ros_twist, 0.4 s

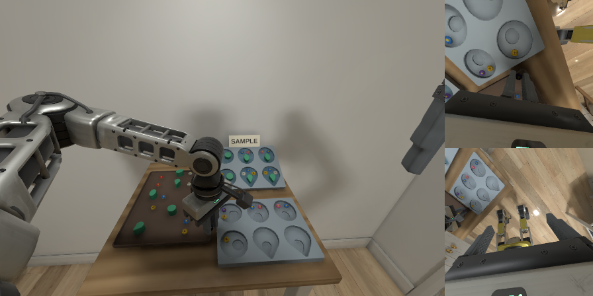R 344 -138 334, 0 0 -100, 0 -100 0, 110. L 352 188 52, 1 0 -100, -97 25 -1, 14. Base. Camera 121 40 430, 78 39 -49, 44 -90 0

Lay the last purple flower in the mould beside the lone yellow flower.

right_twist: {linear: {x: 0.000, y: 0.000, z: 0.000}, angular: {x: 0.00, y: 0.00, z: 0.00}}
right_gripper: {position: 0.110}
left_twist: {linear: {x: -0.010, y: -0.123, z: -0.005}, angular: {x: 0.00, y: 0.02, z: -0.36}}
left_gripper: {position: 0.013}
cmd_vel: {linear: {x: 0.000, y: 0.000}, angular: {z: 0.000}}
